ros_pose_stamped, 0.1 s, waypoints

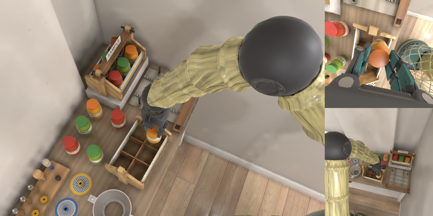R 677 -205 982, 1 0 -100, -100 2 -1, 45. Camera 497 171 2003, 17 -40 -90, -89 -46 4
pose: {position: {x: 0.6773, y: -0.2047, z: 0.9823}, orientation: {x: -0.700, y: 0.714, z: -0.004, w: 0.002}}
gripper: {position: 0.0449}

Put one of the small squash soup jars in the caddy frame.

pose: {position: {x: 0.6704, y: -0.2076, z: 0.9692}, orientation: {x: -0.703, y: 0.711, z: -0.004, w: 0.000}}
gripper: {position: 0.0351}
